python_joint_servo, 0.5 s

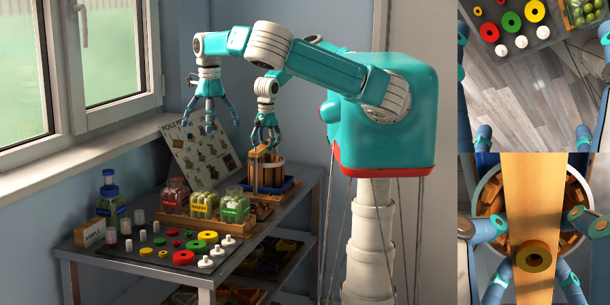R joints 58 92 -74 132 81 -69 121, 316 -378 177, 1 -2 -100, 40 -92 2, 49, tips 0 -31 122, 32 0 122, 0 32 122, -32 0 122. L joints 111 43 -90 86 -65 84 -27, 476 106 370, 0 0 -100, 0 -100 0, 126, tips 0 73 123, 73 0 123, 0 -73 123, -73 0 123. Torso joints 446. Base. Camera 346 1711 732, 5 -96 -27, -100 -5 -1
right.servo_j([1.006, 1.611, -1.298, 2.300, 1.421, -1.211, 2.116])
right.gripper.move(0.049)
right.move_thumb(0.000, -0.031, 0.122)
right.move_index(0.032, 0.000, 0.122)
right.move_middle(0.000, 0.032, 0.122)
right.move_ring(-0.032, 0.000, 0.122)
left.servo_j([1.930, 0.747, -1.577, 1.508, -1.135, 1.461, -0.477])
left.gripper.move(0.126)
left.move_thumb(0.000, 0.073, 0.123)
left.move_index(0.073, 0.000, 0.123)
left.move_middle(0.000, -0.073, 0.123)
left.move_ring(-0.073, 0.000, 0.123)
torso.move(0.446)
base.move(0.000, 0.000, 0.000)

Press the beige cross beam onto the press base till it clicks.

right.servo_j([1.005, 1.610, -1.298, 2.298, 1.434, -1.214, 2.108])
right.gripper.move(0.035)
right.move_thumb(0.000, 0.004, 0.101)
right.move_index(-0.015, 0.000, 0.087)
right.move_middle(0.000, -0.016, 0.087)
right.move_ring(0.016, 0.000, 0.086)
left.servo_j([1.932, 0.746, -1.576, 1.505, -1.134, 1.463, -0.478])
torso.move(0.444)
base.move(0.000, 0.000, -0.001)
